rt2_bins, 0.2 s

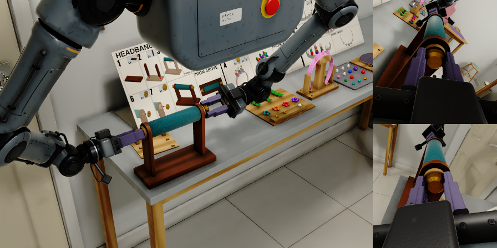R 270 -163 174, 2 100 0, 84 -2 54, 29. L 276 79 174, -2 -100 0, -89 2 46, 29. Base. Camera -713 546 909, 70 -45 -55, -56 -83 -3

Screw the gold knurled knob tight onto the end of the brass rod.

0 128 128 128 130 210 129 255 128 128 129 127 47 130 254 128 128 128
